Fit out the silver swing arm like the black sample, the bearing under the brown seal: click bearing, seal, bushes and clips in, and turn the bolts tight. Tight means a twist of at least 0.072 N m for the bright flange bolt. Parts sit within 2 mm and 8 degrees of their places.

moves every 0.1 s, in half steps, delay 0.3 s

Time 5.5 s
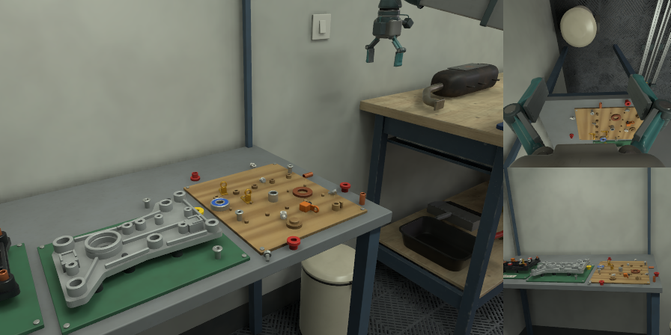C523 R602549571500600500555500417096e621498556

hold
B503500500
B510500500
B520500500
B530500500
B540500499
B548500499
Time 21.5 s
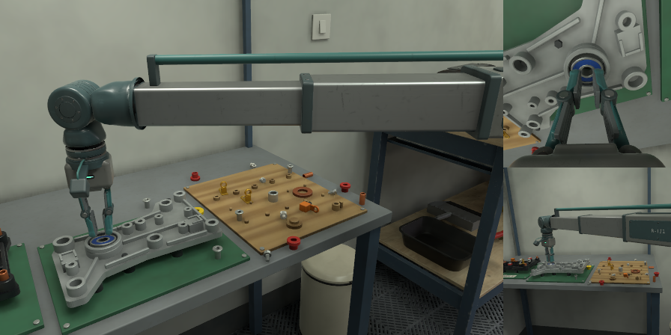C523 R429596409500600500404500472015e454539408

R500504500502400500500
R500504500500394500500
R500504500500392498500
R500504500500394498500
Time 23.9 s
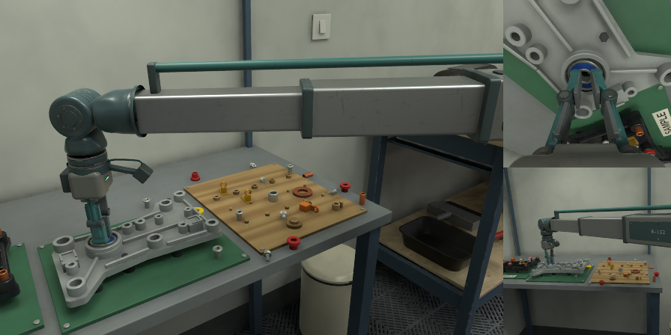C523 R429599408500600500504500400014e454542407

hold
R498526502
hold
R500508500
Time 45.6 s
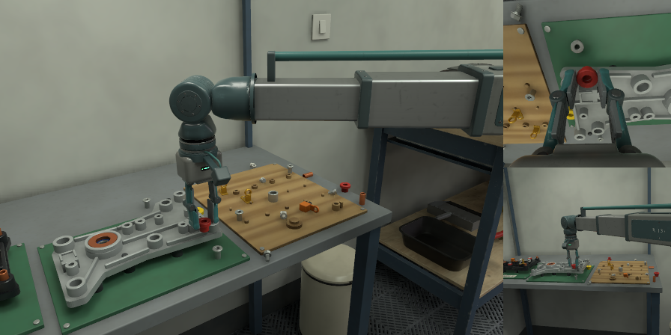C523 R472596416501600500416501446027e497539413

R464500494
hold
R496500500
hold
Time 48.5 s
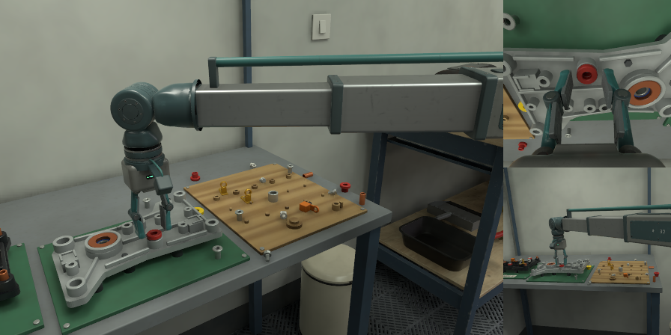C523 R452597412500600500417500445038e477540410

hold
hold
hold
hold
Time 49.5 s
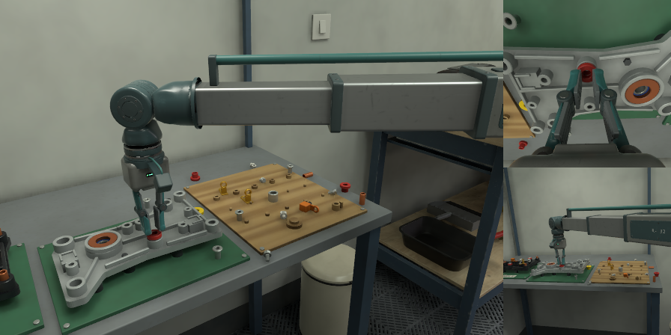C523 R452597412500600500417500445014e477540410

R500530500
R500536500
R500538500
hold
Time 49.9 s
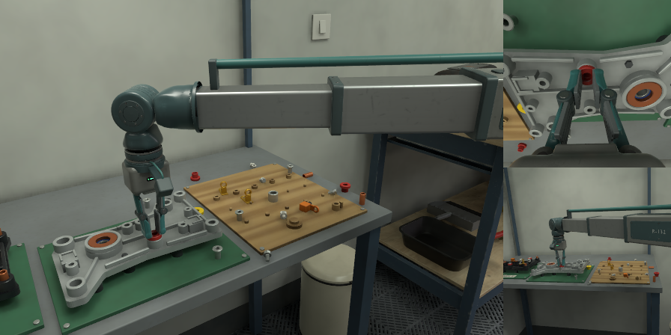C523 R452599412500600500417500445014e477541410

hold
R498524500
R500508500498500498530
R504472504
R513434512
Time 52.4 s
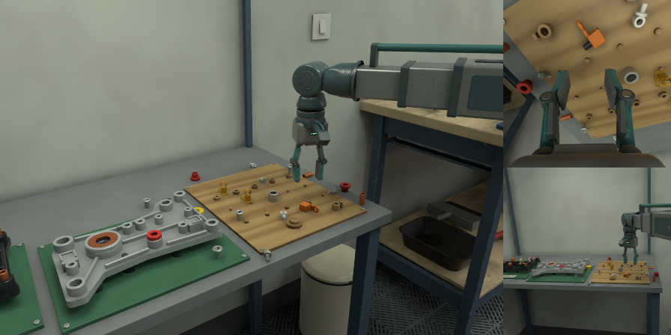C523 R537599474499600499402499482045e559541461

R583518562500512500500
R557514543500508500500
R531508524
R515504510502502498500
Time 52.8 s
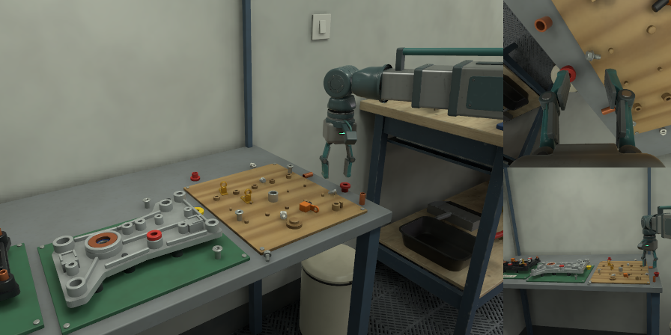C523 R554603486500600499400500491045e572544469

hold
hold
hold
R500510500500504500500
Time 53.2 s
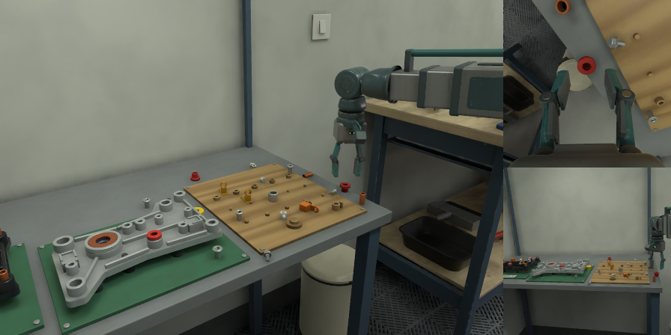C523 R560604490500600500400500493045e578546474

R500522498500508500500
R500536498500510500500
R500542498500508500500
R500536500
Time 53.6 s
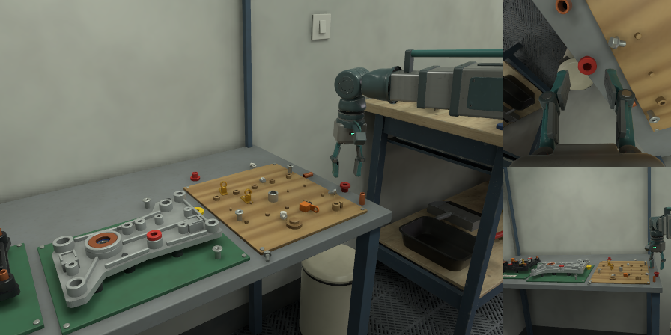C523 R560605490500600500400500494045e578546473

R500524500
hold
hold
hold
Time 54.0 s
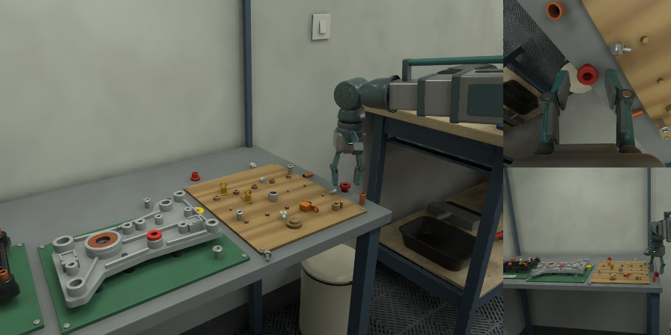C523 R560611490500600500400500498045e578551473

R500500500500500500460
R500500500500500500460
R500500500500500500460
hold
R500500500500500500462
hold
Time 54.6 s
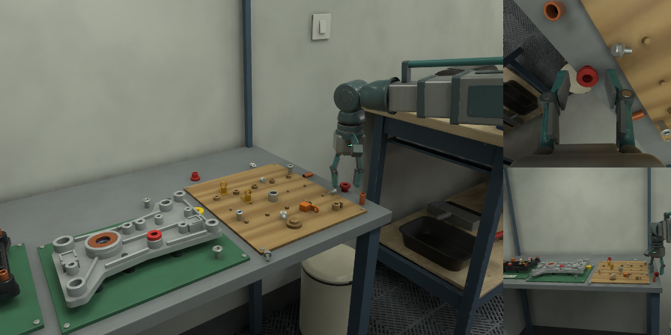C523 R560612490500600500400500498045e578552473

hold
hold
hold
hold
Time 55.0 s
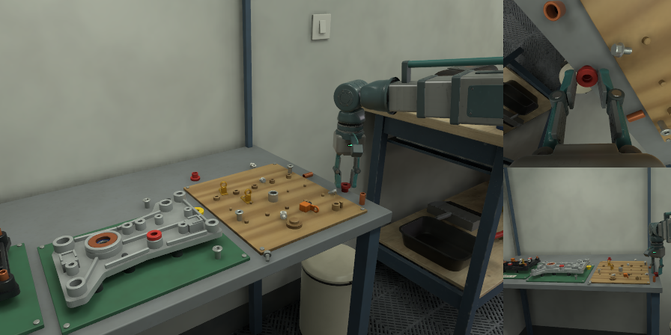C523 R560612490500600500400500498027e578552473

R500486500
R496468498
R483436492
R462410484
R423408471
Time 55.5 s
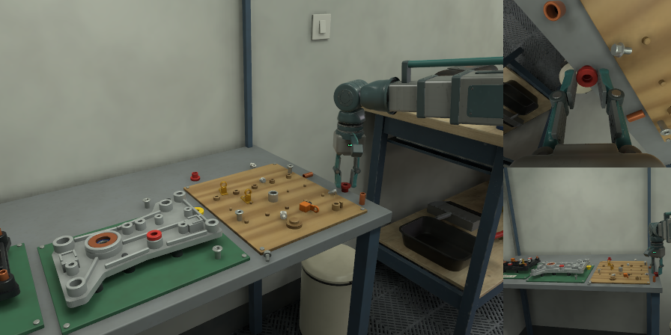C523 R560611490500600500400500498027e578551473

R388424457
R359454446500498500500
R346478440
R340494437
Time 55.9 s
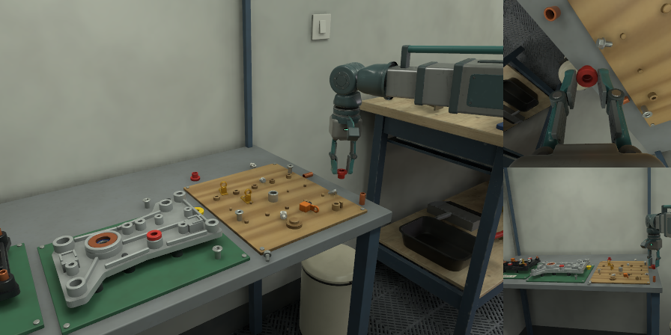C523 R555599488500600500400500499027e574542472

R340500437498498502500
R338504437
R338504437500496502500
R338504437
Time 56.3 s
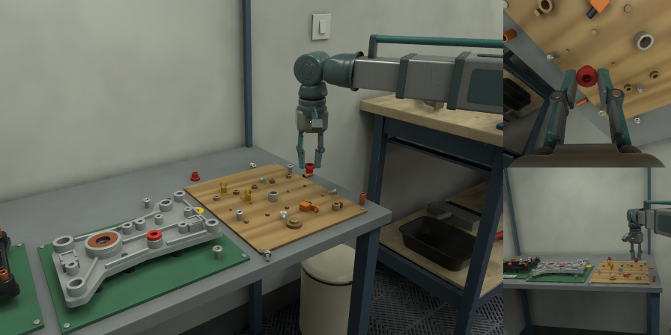C523 R531593479501600501400501498027e552537466

R338504437
R340504437
R340504437498498500500
R340504437
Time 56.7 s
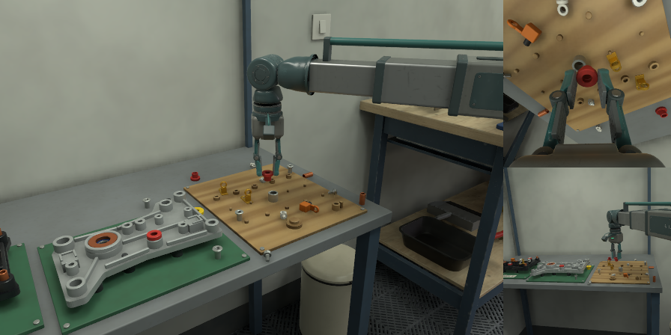C523 R504594469500600500400500496027e527537459

R342504438
R350504440500498502500
R363504446500496502500
R394502460
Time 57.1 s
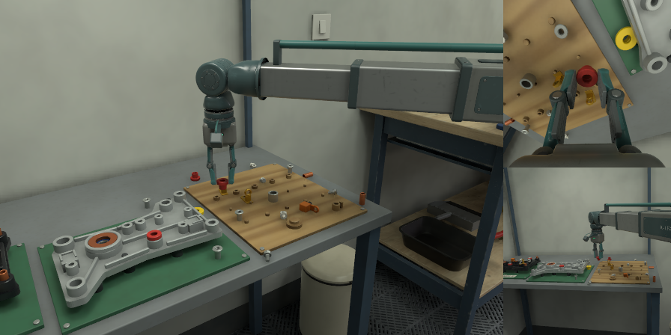C523 R475595458501600500400501495027e495538449

R427502471
R459500485
hold
hold
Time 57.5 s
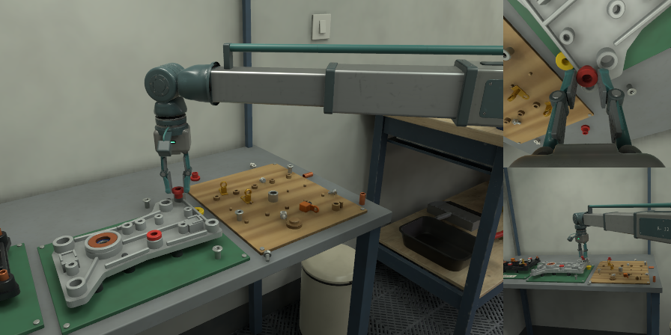C523 R455595450500600500400500494027e479538444

hold
hold
R502506498
R502512498
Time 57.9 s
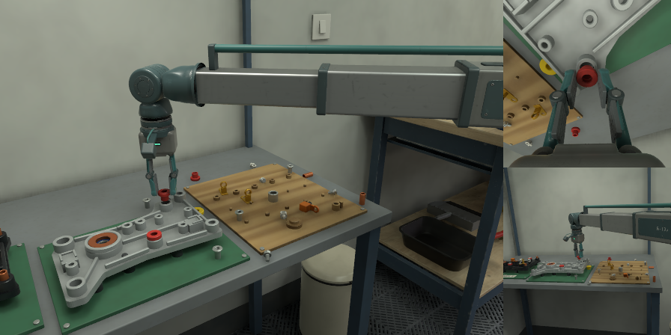C523 R450595449500600500400500493027e474538443

R502520498
R502522500
R500522500
R500522500
R500524500
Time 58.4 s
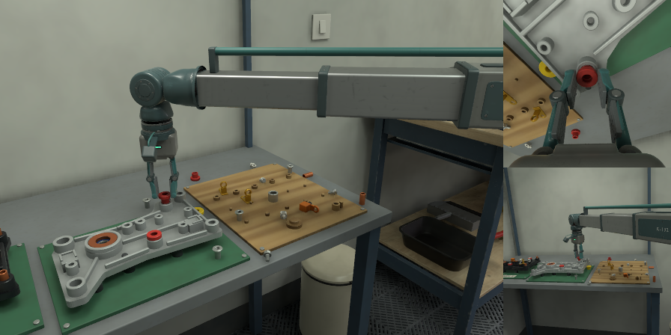C523 R450597448500600500400500493027e475540443

hold
hold
R500502498500500500511
hold
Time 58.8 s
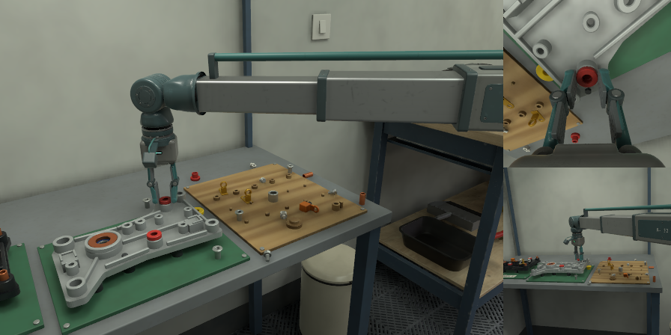C523 R450600449500600500400500493027e475542443

hold
hold
hold
hold
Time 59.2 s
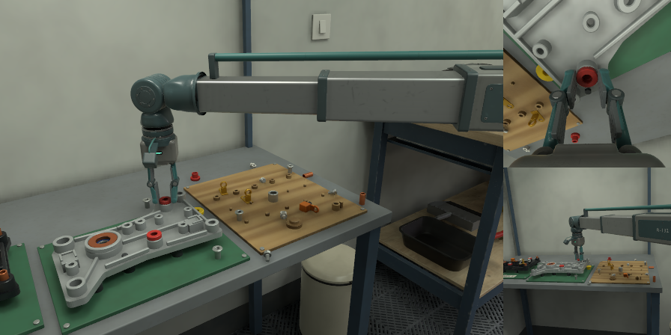C523 R450600448500600500400500493033e475543442

R500498502
R500492500
R500486500
R500482500
R500482500
R500486500
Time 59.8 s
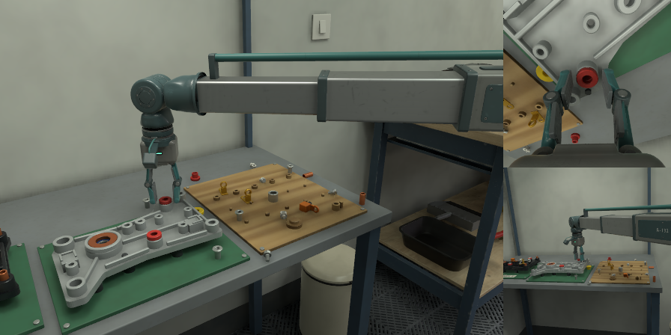C523 R450600448500600500400500493038e475542443

hold
hold
R500500500500500500476
hold
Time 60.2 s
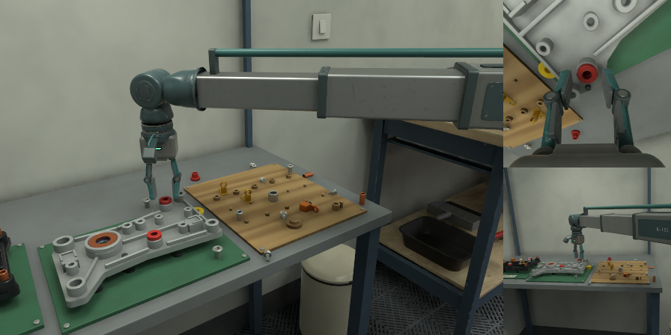C523 R450597448500600500400500493038e475540442

hold
hold
hold
hold
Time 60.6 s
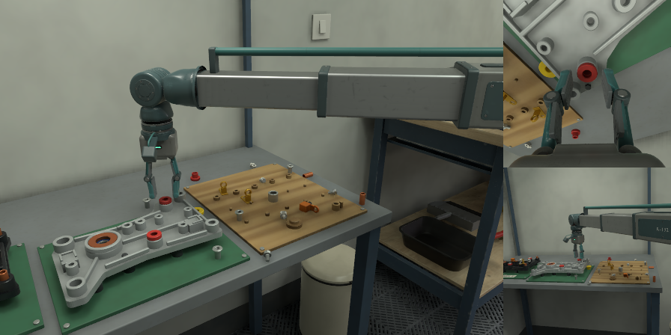C523 R450597448500600500400500493034e475540442

hold
R500508500
R500516500
R500524500
R500528500
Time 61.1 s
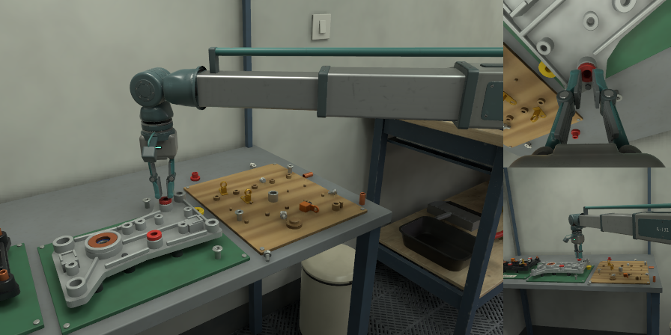C523 R450597448500600500400500493014e475540443

R500530500
R500538500
hold
hold
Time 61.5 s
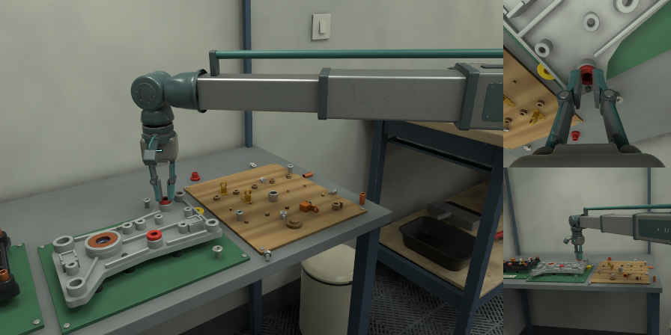C523 R450599448499600500400499493014e475541442

hold
R500524500
R500506500500502498520
R499470506498504500500
R502432518494508503500
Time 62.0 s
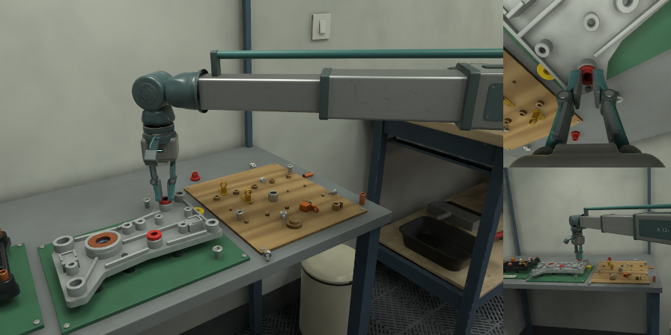C523 R450599448499600500400499493014e475542443

R508414557480522518500
R515426598464538530500
R517472633450550536500
R517512649441556538500
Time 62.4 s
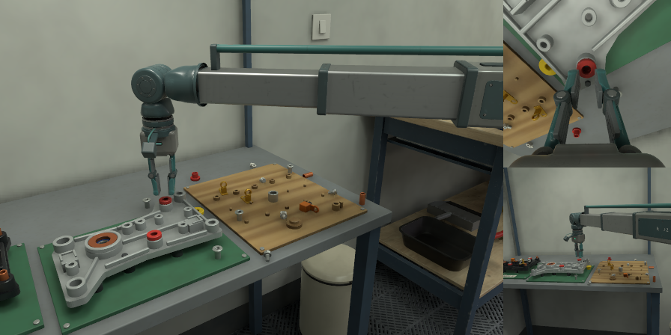C523 R450593450498600498400498496025e475538444

R517540653435556537500
R519550653432554534500
R519554653428550530500
R519552653425548526500
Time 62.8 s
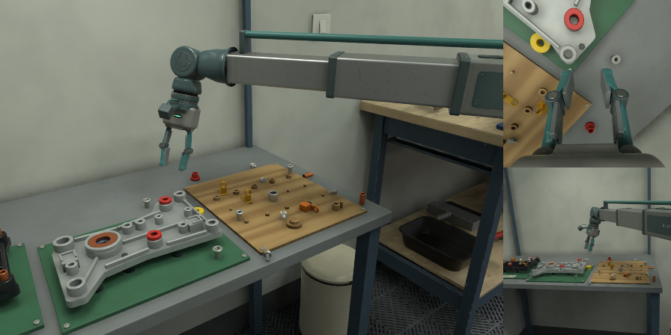C523 R453589470475594475405482526035e488534470

R518550645427542522500
R517546631431534518500
R513534600446524514500
R508524569461516510500
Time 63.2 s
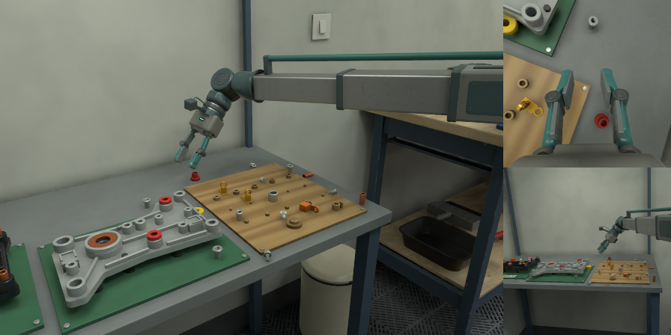C523 R456597495450572452421484559035e503551504

R506512537
R504506517490504501500
hold
hold
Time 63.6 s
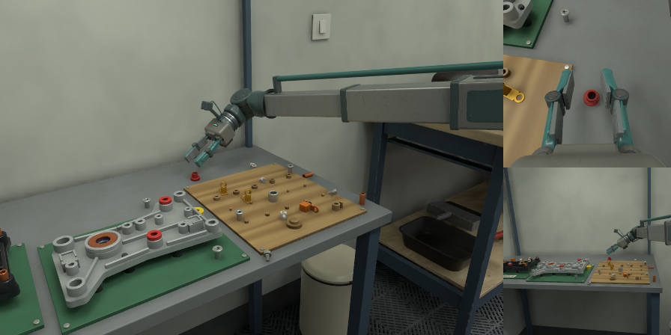C523 R459603511438552441430498572035e512568527

hold
R498514502502496500500
R498528504502492500500
R498544504500490500500
R500550504500492500500
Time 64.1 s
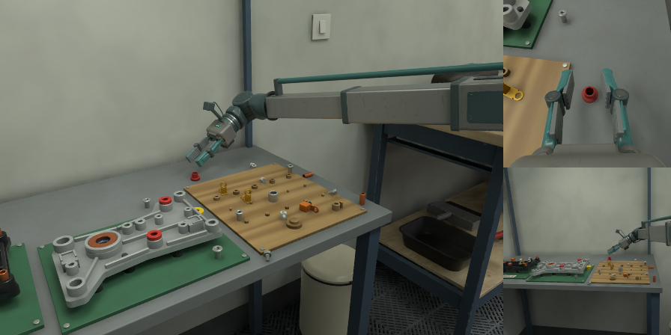C523 R459603513437550440431500573035e513571530

R500544502500494500500
R500530502
R500516500
R500506500
